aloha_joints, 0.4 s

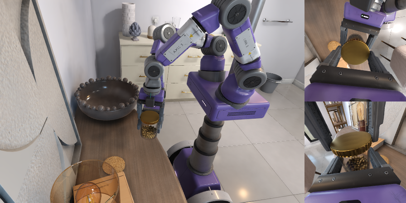R joints -13 75 4 104 129 57 -10, 456 216 169, 36 92 -18, 93 -36 0, 78. L joints -12 33 -18 107 -15 41 80, 453 208 226, 0 0 -100, -95 31 0, 80. Torso joints 326. Camera 587 826 725, -18 -81 -56, -98 17 7
[-0.207, 0.582, -0.319, 1.863, -0.266, 0.721, 1.391, 0.85, -0.234, 1.309, 0.069, 1.812, 2.255, 1.002, -0.172, 0.83, 0.326]

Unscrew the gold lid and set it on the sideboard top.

[-0.363, 0.613, -0.526, 1.862, -0.080, 0.710, 2.104, 0.74, -0.232, 1.313, 0.070, 1.813, 2.257, 1.007, -0.175, 0.73, 0.326]
